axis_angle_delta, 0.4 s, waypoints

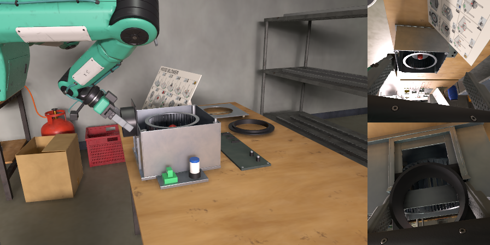R 447 -58 154, 71 1 -71, -1 100 0, 99. L 575 337 384, 14 -59 -79, 99 1 16, 110. Base. Camera 385 -984 439, 26 92 -30, 96 -28 -3

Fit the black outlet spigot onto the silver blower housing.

right position: -0.1 -0.1 -4.8; gripper: 9.0
left position: 0.0 0.0 0.0
base: 0.0 0.0 0.0
